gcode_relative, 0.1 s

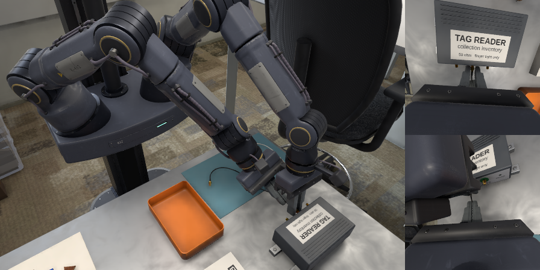R 576 181 41, 62 31 -73, 0 -92 -39, 1. L 615 183 45, 17 -8 -98, 0 -100 8, 11. Base. Camera 835 -236 662, -62 42 -66, 58 82 -2

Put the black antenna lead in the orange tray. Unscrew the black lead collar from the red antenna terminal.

T1 G91 G1 X0.0 Y0.0 Z0.0 A0.0 B0.0 C0.0 S0.0
T2 G91 G1 X0.3 Y0.4 Z-0.2 A0.0 B0.0 C0.0 S0.3
